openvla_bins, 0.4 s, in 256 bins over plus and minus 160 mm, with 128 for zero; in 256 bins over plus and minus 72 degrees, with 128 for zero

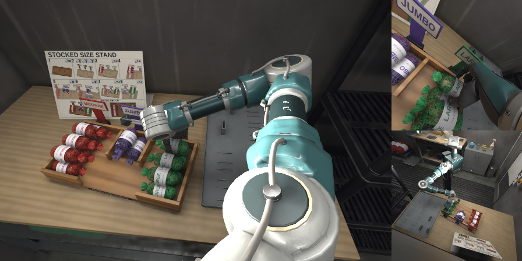R -81 44 688, 3 70 71, 24 -70 68, 36, tips 15 13 124, 15 82 126, 6 45 63, -10 43 56, -22 42 51. Base. Head -55 48. Camera 1475, 0 -67 -75

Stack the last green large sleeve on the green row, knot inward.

128 125 125 128 128 128 125 129 125 127 128 128 128 128 128 128 128 128 128 128 128 128 128 128 128 128 128
